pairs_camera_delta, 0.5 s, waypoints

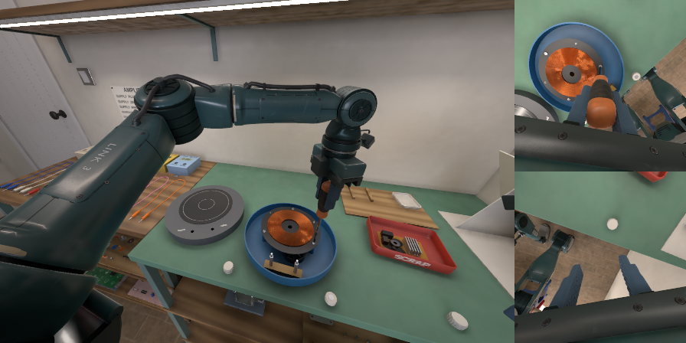R 410 203 256, 0 86 50, 95 -16 28, 54. L 161 65 407, -1 86 51, 23 50 -83, 29. Base. Camera 480, 0 -86 -51

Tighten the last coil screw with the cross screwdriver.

R: position x=+0 y=+0 z=+0 | L: position x=+2 y=+1 z=-2 rotation rx=+0.4 ry=-57.9 rz=-34.7 grip=-29 | base forward=+0 left=+0 turn_left=+0.0
